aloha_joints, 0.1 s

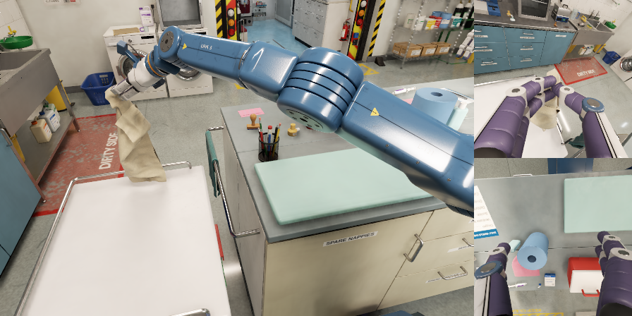R joints 162 0 76 0 -85 -90, 547 -225 422, 0 0 -100, 0 100 0, 126, tips 0 -75 146, 12 74 147, -12 74 147. L joints 152 55 50 -81 -35 148, 587 839 406, 50 71 -50, 86 -44 25, 0, tips 0 7 146, 12 -3 146, -12 -3 148. Torso joints 783. Camera -136 678 676, 79 -15 -59, -21 -98 -3
[2.661, 0.952, 0.865, -1.413, -0.614, 2.588, 0.00, 0.000, 0.007, 0.146, 0.012, -0.003, 0.146, -0.012, -0.003, 0.148, 2.825, 0.000, 1.334, 0.000, -1.475, -1.571, 1.00, 0.000, -0.075, 0.146, 0.012, 0.074, 0.147, -0.012, 0.074, 0.147, 0.783]

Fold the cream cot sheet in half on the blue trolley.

[2.700, 1.013, 0.967, -1.648, -0.623, 2.723, 0.00, 0.000, -0.011, 0.136, 0.012, 0.009, 0.140, -0.012, 0.013, 0.140, 2.824, 0.001, 1.333, -0.001, -1.476, -1.571, 1.00, 0.000, -0.075, 0.146, 0.012, 0.074, 0.147, -0.012, 0.074, 0.147, 0.783]
